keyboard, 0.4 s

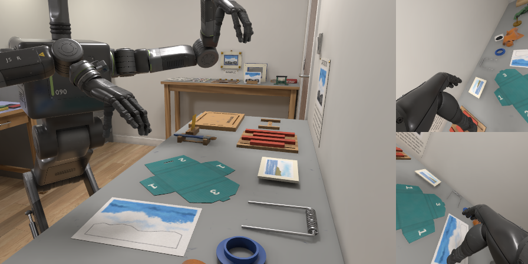R -176 197 667, 18 98 -9, 93 -20 -31, 96, tips 15 -12 123, 21 106 124, 4 106 125, -13 107 122, -28 104 102. L 97 -26 954, 0 100 0, -64 0 77, 96, tips 15 12 123, 21 -106 124, 4 -106 125, -13 -107 122, -28 -104 102. Base. Camera 1177, 0 29 96, 100 0 0

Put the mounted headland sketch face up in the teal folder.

R> a35 f22 i5 e8 j7
